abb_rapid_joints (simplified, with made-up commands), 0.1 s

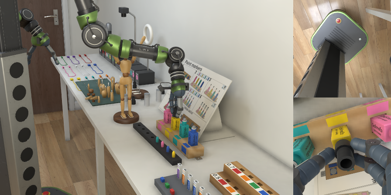R joints 51 10 70 -37 -77 -91, 310 -598 120, 5 5 -100, 68 73 7, 19, tips 0 -18 146, 12 19 146, -12 18 146. L joints -2 -43 132 34 -67 119, 235 159 244, 0 0 -100, 57 -82 0, 126, tips 0 75 145, 12 -74 147, -12 -74 147. Torso joints 829. Base. Camera -928 -1288 697, 78 53 -34, 57 -82 1
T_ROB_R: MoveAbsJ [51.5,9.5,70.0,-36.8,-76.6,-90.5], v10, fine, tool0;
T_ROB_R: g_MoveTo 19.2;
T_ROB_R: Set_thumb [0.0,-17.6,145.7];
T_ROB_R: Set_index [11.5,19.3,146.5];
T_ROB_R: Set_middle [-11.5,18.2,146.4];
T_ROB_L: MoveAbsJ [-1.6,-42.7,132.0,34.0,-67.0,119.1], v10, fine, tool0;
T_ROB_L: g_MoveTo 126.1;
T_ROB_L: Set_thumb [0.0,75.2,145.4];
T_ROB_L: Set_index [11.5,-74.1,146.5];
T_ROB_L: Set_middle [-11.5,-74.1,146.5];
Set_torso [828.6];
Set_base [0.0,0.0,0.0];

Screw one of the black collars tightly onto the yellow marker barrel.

T_ROB_R: MoveAbsJ [51.4,12.3,66.3,-35.8,-85.8,-76.5], v150, fine, tool0;
T_ROB_R: g_MoveTo 4.0;
T_ROB_R: Set_thumb [0.0,-15.3,144.2];
T_ROB_R: Set_index [11.5,18.1,146.2];
T_ROB_R: Set_middle [-11.5,15.2,146.4];
T_ROB_L: MoveAbsJ [-1.6,-42.7,132.0,34.0,-67.0,119.2], v10, fine, tool0;
